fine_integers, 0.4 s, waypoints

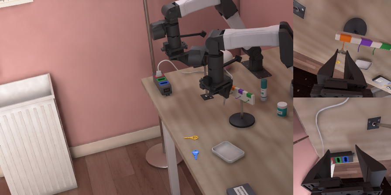R 399 -298 127, -4 -3 -100, -5 100 -3, 75. L 367 54 126, 0 -7 -100, -34 94 -6, 24. Camera 909 1376 964, -15 -85 -50, -96 25 -13
39933,-29768,12717,692,-30950,421,7500,36663,5429,12582,5401,-30825,1031,2383

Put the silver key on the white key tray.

39932,-29761,12713,696,-30948,421,7500,40300,14514,10421,11358,-31076,-1351,2286
